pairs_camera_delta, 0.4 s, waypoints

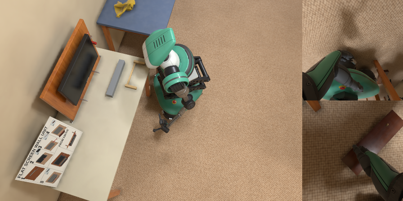R -113 -335 2500, -23 83 52, -4 -54 84, 31, tips 56 104 74, 26 143 97, 5 156 98, -17 145 97, -40 120 88. L 94 173 2099, -21 -78 59, -19 -56 -81, 96, tips 15 12 123, 21 -106 124, 4 -106 125, -13 -106 122, -28 -104 102. Base. Camera 2302, -2 -36 -93

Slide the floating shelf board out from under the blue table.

R: position x=+2 y=+9 z=-3 rotation rx=-0.6 ry=+0.1 rz=+0.0 grip=-3 thumb thumb_x=+0 thumb_y=+0 thumb_z=+0 index index_x=+0 index_y=+0 index_z=+0 middle middle_x=-1 middle_y=-7 middle_z=+8 ring ring_x=+0 ring_y=+0 ring_z=+0 little little_x=+0 little_y=+3 little_z=-3 | L: thumb thumb_x=+0 thumb_y=+0 thumb_z=+0 index index_x=+0 index_y=+0 index_z=+0 middle middle_x=+0 middle_y=+0 middle_z=+0 ring ring_x=+0 ring_y=+1 ring_z=+0 little little_x=+0 little_y=+0 little_z=+0 | base forward=+0 left=+0 turn_left=+0.0
